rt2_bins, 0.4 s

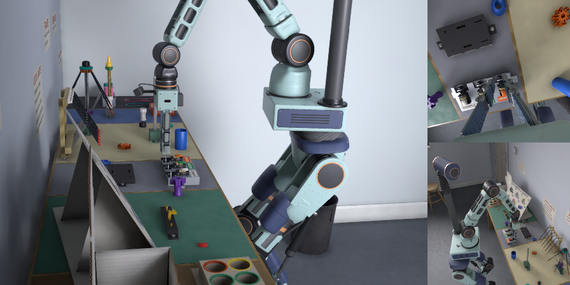R 423 146 809, 0 0 -100, 16 -99 0, 24. Base. Camera 346 1745 1322, -4 -95 -30, -100 3 4

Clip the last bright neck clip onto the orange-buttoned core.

0 118 145 150 129 128 128 136 128 128 128
